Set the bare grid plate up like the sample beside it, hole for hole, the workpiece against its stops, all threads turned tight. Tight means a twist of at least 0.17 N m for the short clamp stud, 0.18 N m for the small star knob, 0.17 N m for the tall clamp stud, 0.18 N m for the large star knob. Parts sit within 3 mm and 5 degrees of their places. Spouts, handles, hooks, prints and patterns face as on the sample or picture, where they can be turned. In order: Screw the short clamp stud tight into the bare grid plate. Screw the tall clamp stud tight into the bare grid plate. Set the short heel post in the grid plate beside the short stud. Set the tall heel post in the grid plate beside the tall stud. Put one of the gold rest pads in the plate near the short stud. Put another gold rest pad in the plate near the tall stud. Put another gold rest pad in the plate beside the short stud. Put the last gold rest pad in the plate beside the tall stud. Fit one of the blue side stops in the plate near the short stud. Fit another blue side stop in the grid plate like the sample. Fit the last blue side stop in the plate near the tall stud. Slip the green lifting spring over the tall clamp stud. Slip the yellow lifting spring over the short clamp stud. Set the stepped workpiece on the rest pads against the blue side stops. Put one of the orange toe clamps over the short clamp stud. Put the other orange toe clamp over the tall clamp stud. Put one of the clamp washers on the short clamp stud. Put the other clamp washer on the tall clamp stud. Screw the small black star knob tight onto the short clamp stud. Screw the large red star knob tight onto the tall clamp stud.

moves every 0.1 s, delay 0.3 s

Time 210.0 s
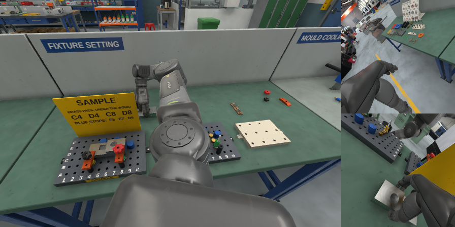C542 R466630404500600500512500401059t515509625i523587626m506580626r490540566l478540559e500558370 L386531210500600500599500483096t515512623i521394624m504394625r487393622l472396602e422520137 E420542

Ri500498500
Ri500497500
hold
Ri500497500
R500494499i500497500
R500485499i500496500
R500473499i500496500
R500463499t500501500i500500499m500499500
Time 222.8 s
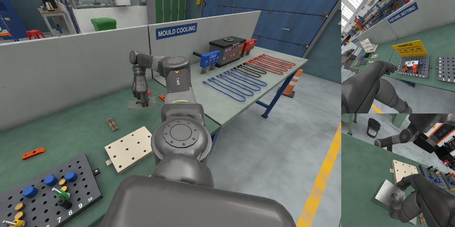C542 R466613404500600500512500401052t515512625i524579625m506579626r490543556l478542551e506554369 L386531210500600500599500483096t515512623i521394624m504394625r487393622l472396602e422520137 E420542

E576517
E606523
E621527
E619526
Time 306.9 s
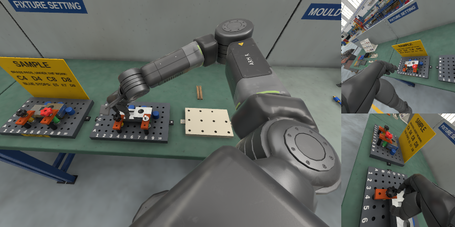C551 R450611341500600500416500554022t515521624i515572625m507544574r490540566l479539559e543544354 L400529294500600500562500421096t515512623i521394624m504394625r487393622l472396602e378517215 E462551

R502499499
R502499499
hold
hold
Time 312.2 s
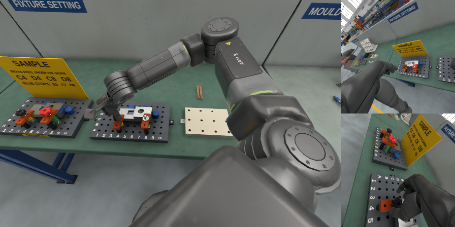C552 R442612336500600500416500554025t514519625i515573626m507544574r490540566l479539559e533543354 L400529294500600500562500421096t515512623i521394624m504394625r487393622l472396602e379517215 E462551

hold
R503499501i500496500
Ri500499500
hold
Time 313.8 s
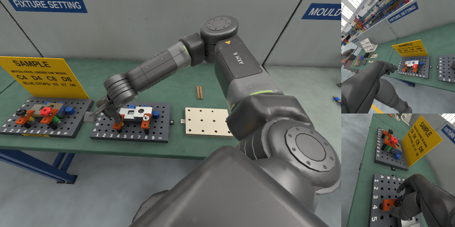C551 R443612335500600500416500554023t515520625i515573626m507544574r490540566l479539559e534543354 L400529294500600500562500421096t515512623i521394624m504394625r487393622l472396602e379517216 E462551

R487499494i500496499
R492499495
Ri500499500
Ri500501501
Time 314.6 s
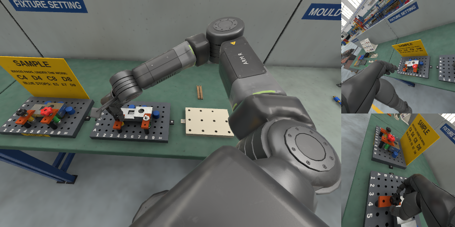C551 R445612339500600500416500554022t515521625i515572625m507544574r490540566l479539559e538544354 L400529294500600500562500421096t515512623i521394624m504394625r487393622l472396602e379517216 E462551

hold
hold
hold
R501499500500492500500t500506500i500493500
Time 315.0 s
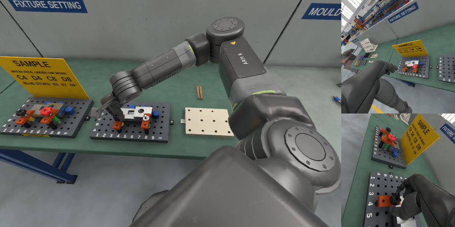C552 R445612339500600500416500554023t515521625i515574626m507544574r490540566l479539559e537544354 L400529294500600500562500421096t515512623i521394624m504394625r487393622l472396602e379517215 E462551

R501499500500486500500e507495500 Le500500499
R501500500500488500500i500492500
R501500499500494500500t499505500i500492500
Rt500504499i501493498
R501500499500502500500t500513496i502485495m500500497r500500498l500501499
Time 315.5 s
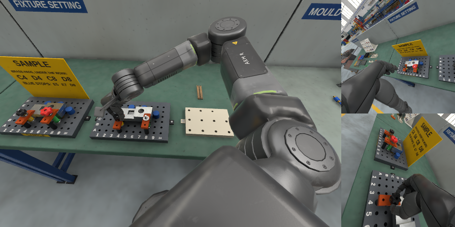C551 R445612339500600500412500547017t515525625i515569626m507544574r490540566l479539559e539543354 L400529294500600500562500421096t515512623i521394624m504394625r487393622l472396602e379517215 E462551

R501500499500513500500t502521493i504478491r500500497l500500497
R501499498500524500500t502523492i504476491m500500497l501500497
R501499499500532500500m500500497r500500497l501500497
R501499499500533500500m500500497r500500497l501501498e471501497
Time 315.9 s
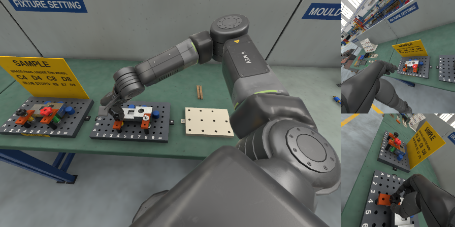C552 R445612339500600500409500542014t515526625i515567626m507544574r490540566l479539559e540542354 L400528294500600500562500421096t515512623i521394624m504394625r487393622l472396602e379517215 E462551

R501499499501534500500m500500497l500500498
R501499499501534500500t505521493m500500497r500500497l500500498
R501499499500534500500
R501499499500534500500t507522494m500500497r499501497l500501498e468503493
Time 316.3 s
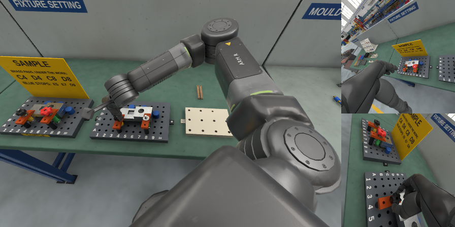C552 R445612339500600499431500572012t513528624i517566626m507544570r491540562l479539555e532544354 L400528294500600500562500421096t515512623i521394624m504394625r487393622l472396602e379517215 E462551

R501499499500534499500
R501499499500533499500t507522493m500500497l500501498
R501499499500533500500e473504491
R501499499500534500500t508522493i502477492m500501498r500501499l500501499e472494489
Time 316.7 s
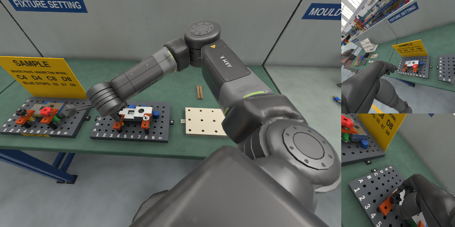C552 R445612339499600500470500596012t513528624i517566626m507544567r490540559l479540553e521545352 L400528294500600500562500421096t515512623i521394624m504394625r487393622l472396602e379517215 E462551

R501499499500534500500e470481486
R501499499500532500500e473477484
R501499499500521500500t510522493r500501499 Le499502502
Re492494495
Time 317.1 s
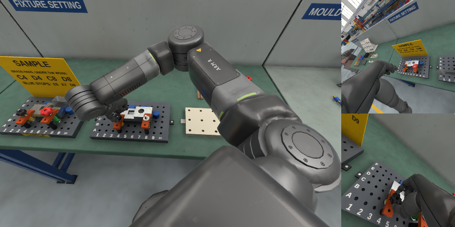C552 R445612339500600500509500600012t512528624i517566626m507544564r490541557l478541552e510546348 L400529294500600500562500421096t515512623i521394624m504394625r487393622l472396602e379517215 E462551

R502499500500502500500
hold
hold
R501499499500511500500t511522493
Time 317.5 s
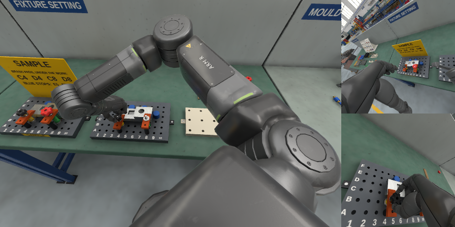C551 R445612339500600500543500590013t512528624i517566626m507545563r490542556l478541551e503540345 L400529294500600500562500421096t515512623i521394624m504394625r487393622l472396602e379518216 E462551

R501499499500522500500
R501499499500528500500e486505493
R501499499500527500500e486496491 Le500501500
R501499499500518500500
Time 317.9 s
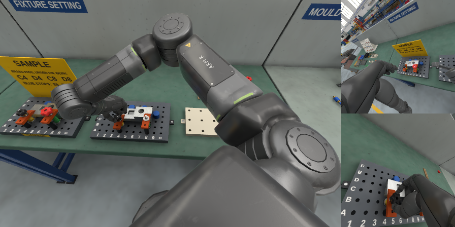C551 R445612339500600500546500589013t513528624i517566626m507545563r490542556l478541551e502540344 L400529294500600500562500421096t515512623i521394624m504394625r487393622l472396602e379518216 E462551

Rt512523492
hold
hold
hold
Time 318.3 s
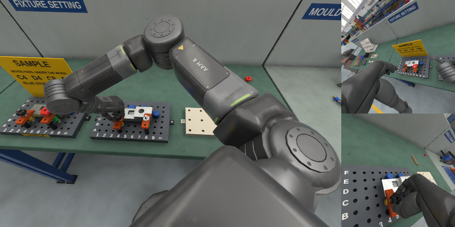C552 R445612339500600500572500569013t513528624i517566626m507545563r490542556l478541551e497540341 L400529294500600500562500421096t515512623i521394624m504394625r487393622l472396602e379518216 E462551

R501498500t506512497i500488497
Rt499500500i500499500
Rt500499500i500501500
Rt500498500i500501500
Rt501498500i500502500
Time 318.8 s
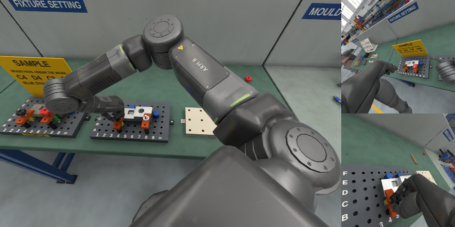C552 R445612339500600500573500568013t514528624i517566626m507545563r490542556l478541551e497540341 L400528294500600500562500421096t515512623i521394624m504394625r487393622l472396602e379517216 E462551

R501497499t501498500i500502500
R501490500t502492500i500508499m500499504r500500503l500499501
R503482501t502488500i499512499m500500506r500499504l501498505e503481498
R512474505500499500500t501490500i498509499m500500506r500497504e511469500
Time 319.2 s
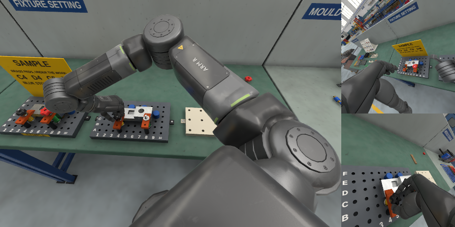C552 R445611339500600500573500568017t513525624i517569626m507545563r490542556l478541551e497540341 L400528294500600500562500421096t515512623i521394624m504394625r487393622l472396602e379517216 E462551

R522471510m499500506r500498505l500499503e522468505
R536475517500498500500t500498500i499501500m499499505r500500504l500500502e535467509
R547482523500498500500m500499504r500500504l500500502e546473513
R553488526500498500500r500500502e553481515
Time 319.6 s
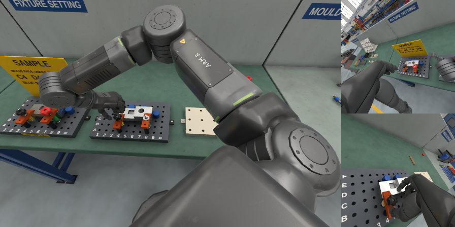C552 R447606339500600500573500568032t515515624i516579625m507545568r490541560l479539555e499533341 L400528294500600500562500421096t515512623i521394624m504394625r487393622l472396602e379517216 E462551

R554492527500498500500m500500501r500500502l500500502e556490515
R554495527500498500500e557495512
R554497526500498500500l501500502e558498509
R554498526500498500500r500500501e559502506
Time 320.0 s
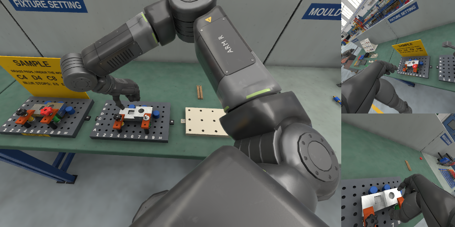C551 R462598347500600500571500570034t514513624i515580625m506544573r490540564l478539557e515523346 L400528294500600500562500421096t515512623i521394624m504394625r487393622l472396602e379518216 E462551

R553499526500498499500
R554500526500498499500
R555500526
R554501526501498500500
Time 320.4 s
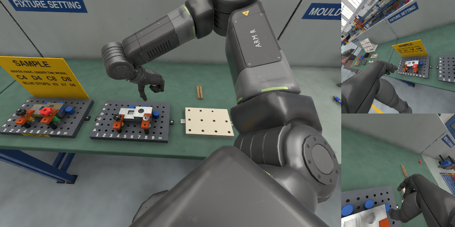C552 R483597358499600500569501572034t514513624i515580625m506544574r490540566l479539559e538522350 L400528294500600500562500421096t515512623i521394624m504394625r487393622l472396602e379518216 E462551

R554502526501498500500
R553503526500498500500
R553503526500498499500e553528482
R553504526501498499500e552531478
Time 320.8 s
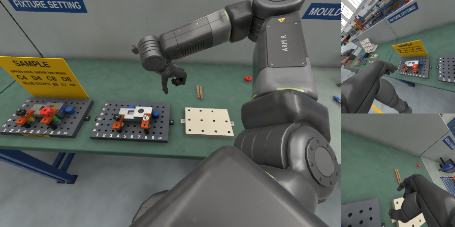C552 R504598368500600500567500574034t514513624i515580625m506544574r490540566l479539560e562526348 L400528294500600500562500421096t515512623i521394624m504394625r487393622l472396602e378518216 E462551

R552504525501498500500e548532475
R552505525501498500500e542533474
R553505526501498500500
R553506525500498499500
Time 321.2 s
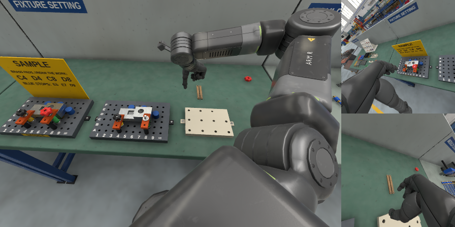C552 R524599379500600500565500576034t514513624i515580625m506544574r490540566l479539560e583537341 L400528294500600500562500421096t515512623i521394624m504394625r487393622l472396602e378518216 E462551

R552505526500498499500
R551506526501498499500
R551507526501498500500
R552508525501498500500
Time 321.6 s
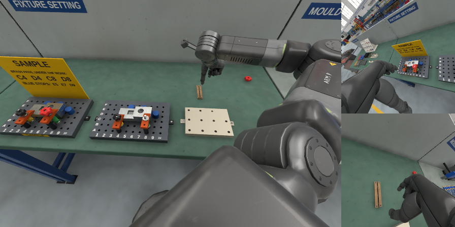C552 R545602389500600500563501578034t514513624i515580625m506544574r490540566l479539560e598548330 L400528294500600500562500421096t515512623i521394624m504394625r487393622l472396602e378518216 E462551

R552508525501498500500
R552509525501498500500e508510487
R551509526500498500500e505507492
R550509526500497500500e502505496
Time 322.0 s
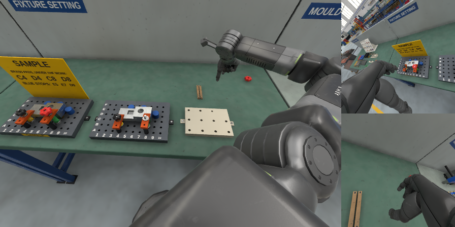C552 R566605400500600500560501580034t514513624i515580625m506544574r490540566l479539560e605554322 L400528294500600500562500421096t515512623i521394624m504394625r487393622l472396602e378518216 E462551

R550511526
R550512526501498499500
R550513526501498499500
R549515525501498500500
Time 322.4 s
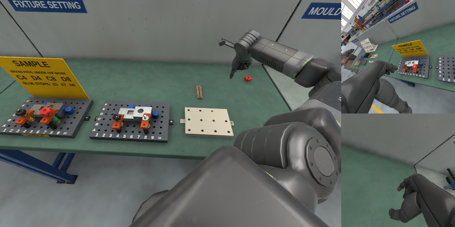C552 R584608409499600499558501581034t514513624i515580625m506544574r490540566l479539560e607557319 L400528294500600500562500421096t515512623i521394624m504394625r487393622l472396602e378518216 E462551

R548517525501498500500
R542520522501498500500
R535521519e473495529
R521519513501499499500e477503523 Le500502502
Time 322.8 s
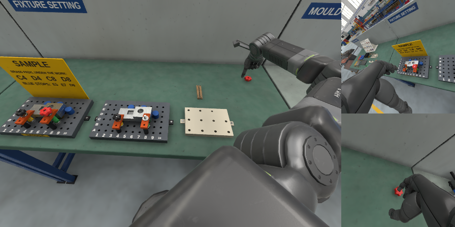C552 R607615420500600499555501583034t514513624i515580625m506544574r490540566l479539560e605554322 L400528294500600500562500421096t515512623i521394624m504394625r487393622l472396602e378518216 E462551

R508516507
R500509501
hold
R499499499
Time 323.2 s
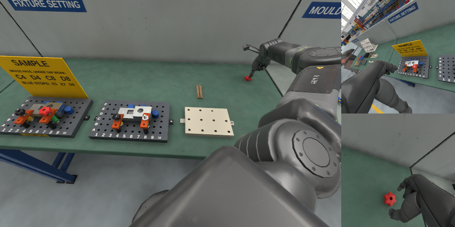C552 R621622427500600499554501584034t514513624i515580625m506544574r490540566l479539560e596551332 L400528294500600500562500421096t515512623i521394624m504394625r487393622l472396602e378518216 E462551

hold
hold
hold
hold
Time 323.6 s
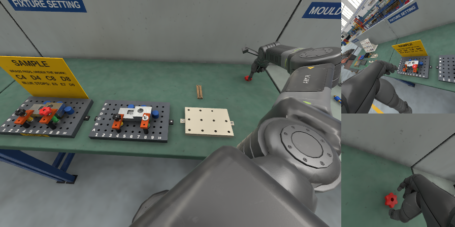C552 R622626428500600500553500585034t514513624i515580625m506544574r490540566l479539560e595553333 L400528294500600500562500421096t515512623i521394624m504394625r487393622l472396602e378518216 E462551

hold
R497498498
R496497497
hold
R499498498
hold
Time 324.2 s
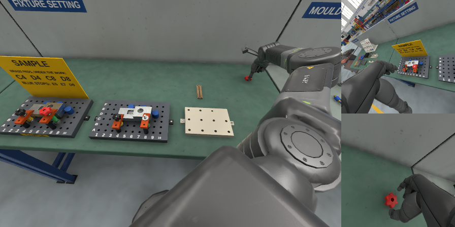C552 R621626428500600500553500585034t514513624i515580625m506544574r490540566l479539560e595552333 L400528294500600500562500421096t515512623i521394624m504394625r487393622l472396602e378518216 E462551

hold
R498505501t501504500i500497500
R498511502t501505500i500495500
R498512501500499500500
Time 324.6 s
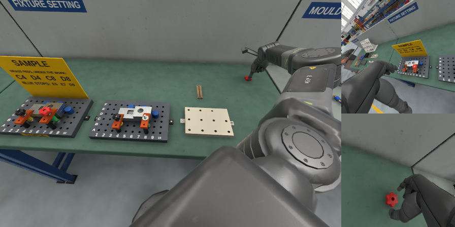C552 R621625427500600500553500585034t514513624i515580625m506544574r490540566l479539560e595552333 L400528294500600500562500421096t515512623i521394624m504394625r487393622l472396602e378518216 E462551

R499508500t500504500i500495500
Rt500504500i500495500
hold
Rt500504500i500496500
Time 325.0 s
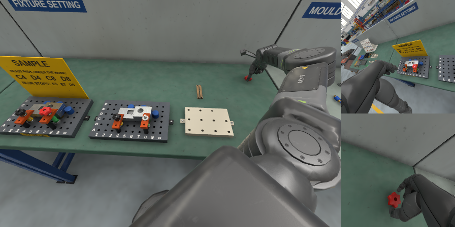C552 R621629428500600500553500585028t515517624i515577625m506544574r490540566l479539560e593554335 L400528294500600500562500421096t515512623i521394624m504394625r487393622l472396602e378518216 E462551

Rt500504500i500496500
Rt500504500i500496500
Rt499500500i500499500
Rt500506499i500494499m500500499r500500499l500500499
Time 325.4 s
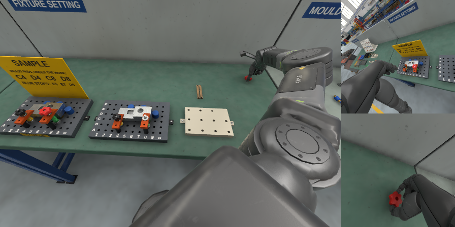C552 R621630428500600500553500585022t515521624i515572625m506544574r490540566l479539560e592554335 L400528294500600500562500421096t515512623i521394624m504394625r487393622l472396602e378518216 E462551

Rt501513497i502487497m500500497r500500497l500500497
Rt502517496i502483496
R499497499m500500497r500500497
R498489498500499500500t502517496i502483495m500500497r500500497l501501498
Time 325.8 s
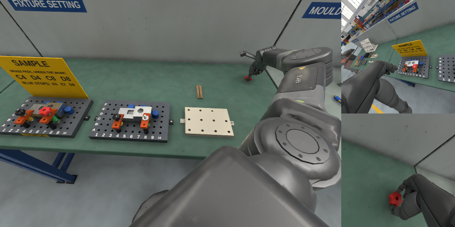C552 R621630428500600500553500585020t515522624i515570625m506544573r490540566l479539559e592554335 L400528294500600500562500421096t515512623i521394624m504394625r487393622l472396602e378518216 E462551

R496479497500497500500t501517496m500500497l501501498
R485470490500492500500m500500497r500500497l501501498
R473466482500487500500m500500497r500500497l500500498
R461467474501483501500
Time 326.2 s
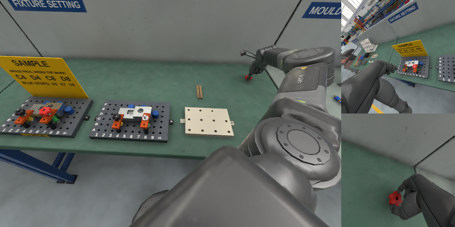C552 R620628428500600500552500586018t515523624i516569625m506544569r490540562l479540556e593554335 L400528294500600500562500421096t515512623i521394624m504394625r487393622l472396602e378518216 E462551

R455471470500482500500t502518496m500500497r500501497l500500498
R451476469500482500500
R449479469500481500500
R448483468499481501500m500501498r499501498l500501499
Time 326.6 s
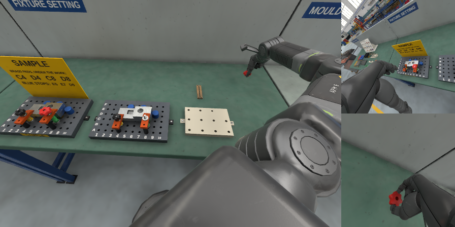C552 R612618423500600500539500592018t515523624i516569625m506544566r490540559l479540554e604553323 L400528294500600500562500421096t515512623i521394624m504394625r487393622l472396602e378518216 E462551

R447485467499481501500
R447487467499481500500
R447488467499481500500
R447489467499481501500
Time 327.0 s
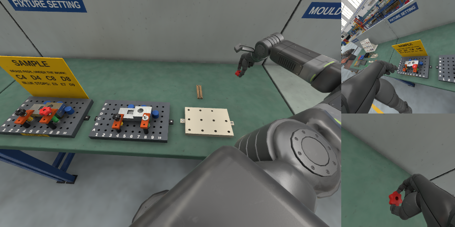C552 R591608410500600501512499599018t515523624i516569625m506544563r490542557l479541552e612555311 L400528294500600500562500421096t515512623i521394624m504394625r487393622l472396602e378518216 E462551

R446490467499481501500e502503494
R446490467499481500500e500503499
R447490467499481500500e500501500
R447492467499481500500e498498505
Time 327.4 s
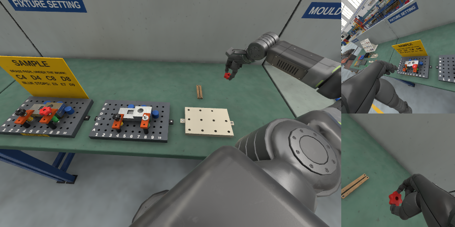C552 R571604397500600501487499599019t515523624i516569625m506545563r490542556l478541552e615556306 L400528294500600500562500421096t515512623i521394624m504394625r487393622l472396602e378518216 E462551

R447491467499481501500e496497508
R447493468499482500500e496497511
R447492468499482500500e493497515
R447494467499481500500
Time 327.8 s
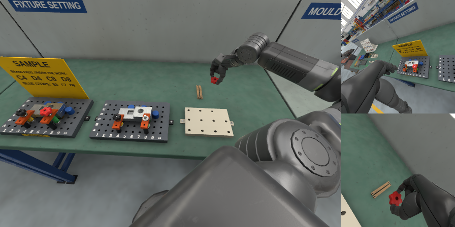C552 R550601385500600501463499593019t515523624i516569625m506545563r490542556l478541552e615556306 L400528294500600500562500421096t515512623i521394624m504394625r487393622l472396602e378518216 E462551

R448493468500481501500
R448494468500482501500
R447494467500482500500
R447495467499481500500
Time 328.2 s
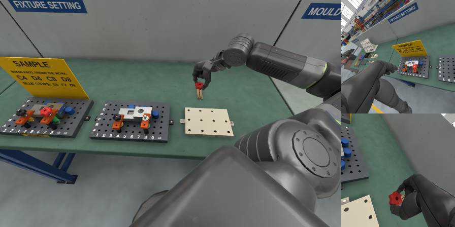C551 R530599372500600500440500580019t515523624i516569625m506545563r490542556l478541552e612555311 L400528294500600500562500421096t515512623i521394624m504394625r487393622l472396602e378518216 E462551

R447497467499481500500
R447497468500482501500
R447498467500482501500
R448499468500482500500
